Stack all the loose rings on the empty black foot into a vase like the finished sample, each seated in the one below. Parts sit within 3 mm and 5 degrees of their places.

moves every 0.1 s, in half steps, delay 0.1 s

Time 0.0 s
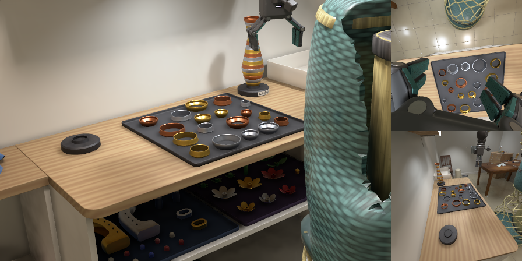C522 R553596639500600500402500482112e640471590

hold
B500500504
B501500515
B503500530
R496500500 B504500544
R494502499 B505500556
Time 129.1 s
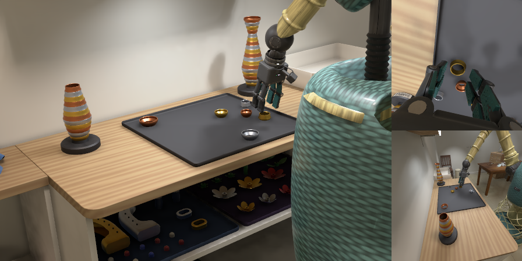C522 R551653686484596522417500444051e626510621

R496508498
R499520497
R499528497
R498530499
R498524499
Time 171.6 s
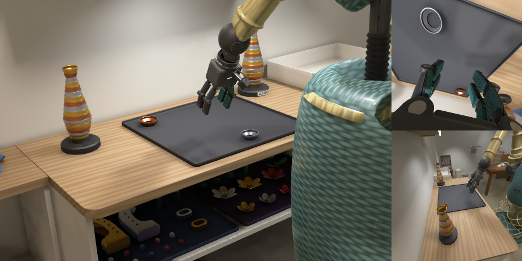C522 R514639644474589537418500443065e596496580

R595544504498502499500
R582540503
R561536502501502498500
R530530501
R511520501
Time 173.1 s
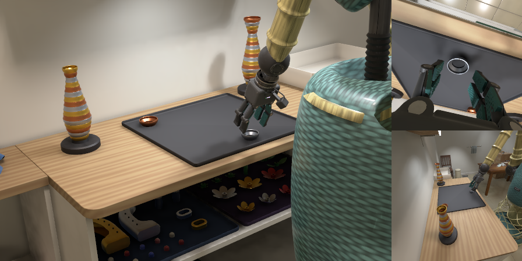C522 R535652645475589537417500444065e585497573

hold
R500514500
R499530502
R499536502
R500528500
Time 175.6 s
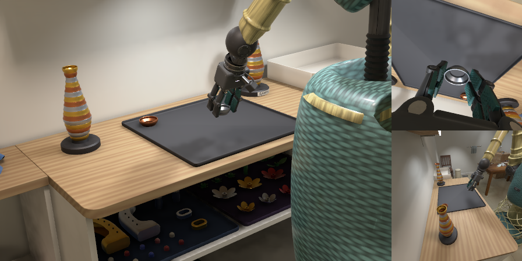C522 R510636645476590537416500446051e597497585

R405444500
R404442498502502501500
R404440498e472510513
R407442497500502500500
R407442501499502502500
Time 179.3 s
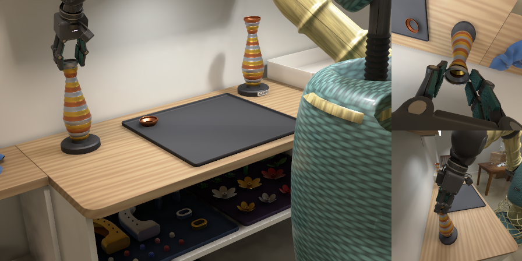C522 R406599646476589538416500445051e536535595

R500504500500480500500
R501504498500488500500
R500504500500496500500
R500500500500498500500
hold
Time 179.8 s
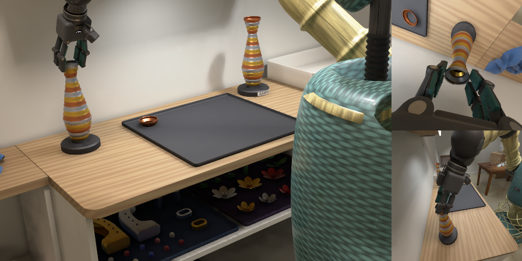C522 R406600646472589535423500436051e539534598

hold
hold
R500500500500500500513
hold
hold
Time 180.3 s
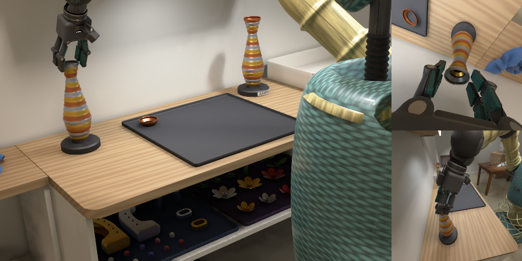C522 R406600646472590534423500436064e539534598

R501500498
R503496495
R510488487
R522478481
R534474483500500500503
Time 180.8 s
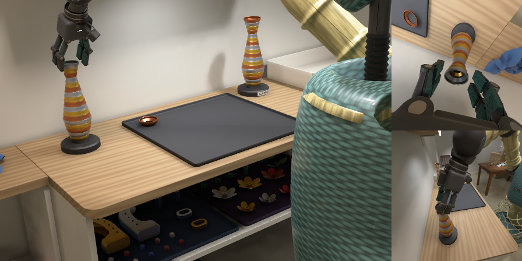C522 R408598644472589534423500436064e540532598

R545474499500500500505e543464507
R557486533500502500500e553468524
R569496565
R576500579500504500500
R575504576500504500505
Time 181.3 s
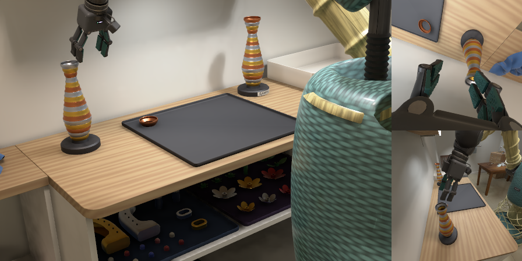C522 R425594654472589536422500437069e556522602

R566522566e549488538
R554544556500504500500e537496535
R545572550e522504528
R542590543500504500500e511508525
R540598538500504500500e502512521
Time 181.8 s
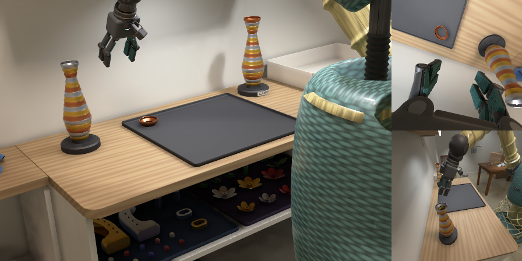C522 R438606668472589536421500439074e564521610

R538600537500506500500e497514521
R536600536e493520521
R536598536503504499500e489520519
R537598535
R534594536500502500500
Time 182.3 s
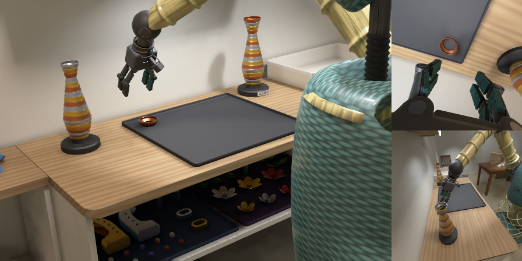C522 R450636679474589538418500443074e562526617

R532582535500502500500
R528566526500502500500
R516544514
R508528506
R502514501
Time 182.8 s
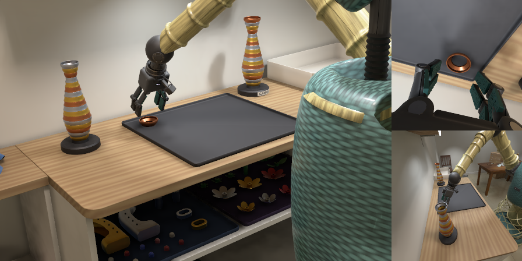C522 R455652685474589538417500444074e559531620

hold
hold
hold
hold
R500516500
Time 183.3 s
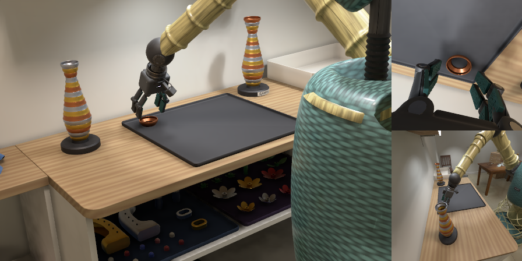C522 R455652685474589538417500444074e559531620

R498532499
R498538499e485516504
R498530499e488512503
R501518498e490508502
R501508498e496504500
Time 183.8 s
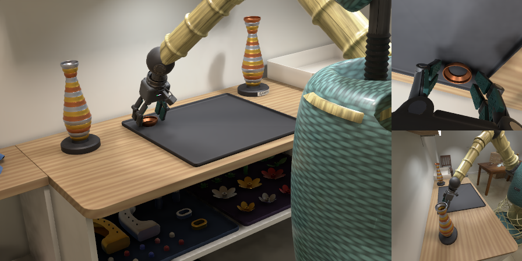C522 R455660685474589538417500444074e556534621

hold
R500500500
R500500500500500500484
hold
hold
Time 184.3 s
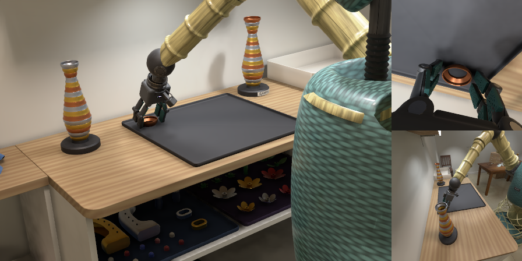C522 R455661685474589538417500444061e555535621

hold
R500496500
R498482499
R499462497
R497436488
R494418475500502500500
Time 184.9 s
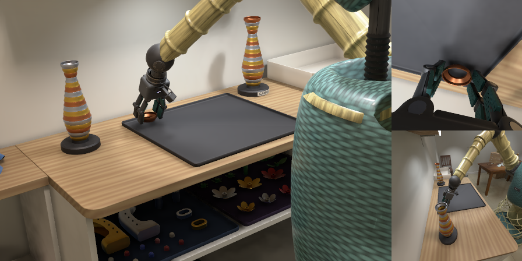C522 R455653684474589538417500444060e558531619

R486410458e525460470
R479410444500502500500e519460463
R476406443500504500500e517462459
R472402445
R474402451498504499500
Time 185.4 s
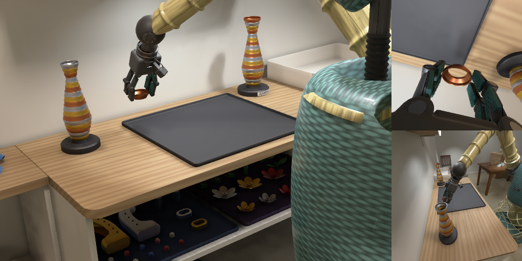C522 R449628671475588539416500446060e563521609

R472402456
R466400455500504500500e504480469
R463402456
R460404457500504500500
R455410459500504500500
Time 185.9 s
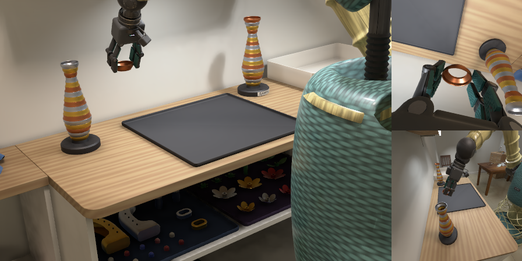C522 R440601659476589540414500449060e564515600

R444432459500504500500
R432460457e450522479
R413484460500502500500e431540483
R401496465500502500500e415556483
R403502471500502500500e415562485
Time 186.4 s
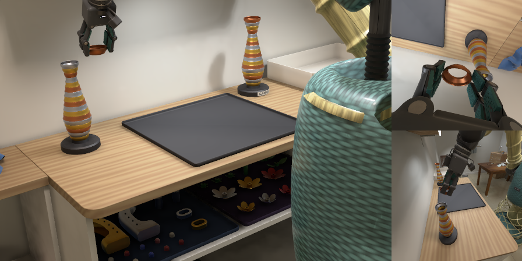C522 R420590648478589540413500451060e548523593

R418504482502502501500e425560490
R442502493e447548500
R464502497e471532506
R485500500
hold
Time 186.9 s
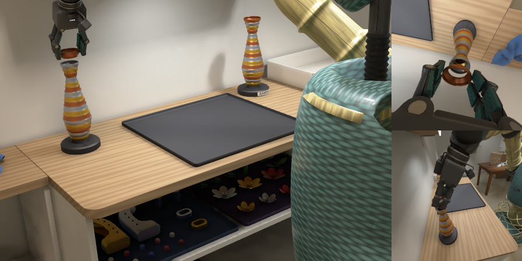C522 R406591646478589540412500452060e536534593

hold
R500500500
hold
R499508502
R499516502
R499520502500498500500
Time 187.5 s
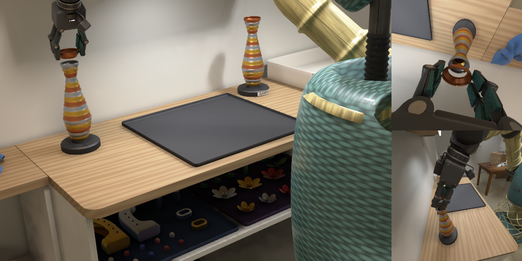C522 R406591646478589541412500452060e536534593

R500518500500492500500
R502512501500486500500
R503506499500480500500
R500504500500478500500
R500506500500480500500
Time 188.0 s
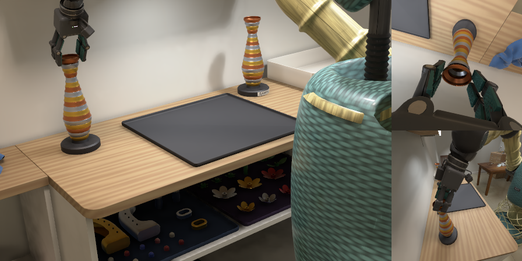C522 R406595646474589538417500444060e538534596

R500504500
hold
R501502498500498500500
hold
hold
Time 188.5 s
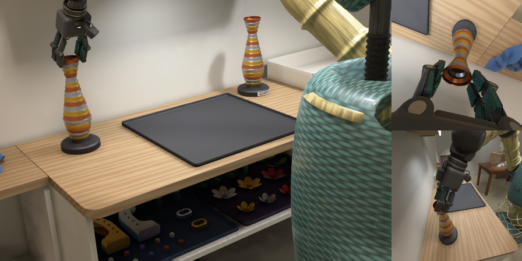C522 R406596646471589536423500436060e540533598

hold
hold
R500500500500500500513
hold
hold
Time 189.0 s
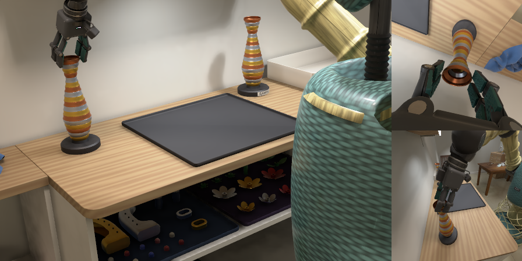C522 R406596646471589536423500436071e540533599

hold
R503496495
R510488487
R523474473
R540460457e542454484
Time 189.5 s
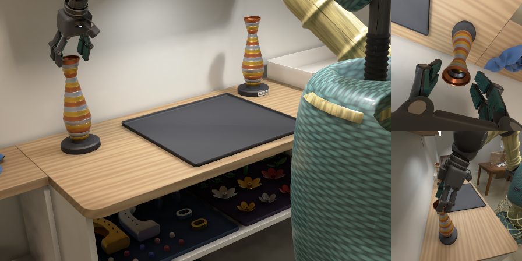C522 R408594643470589536423500436073e543529597

R557458447
R571470447
R573482452
R564488461
R550492473
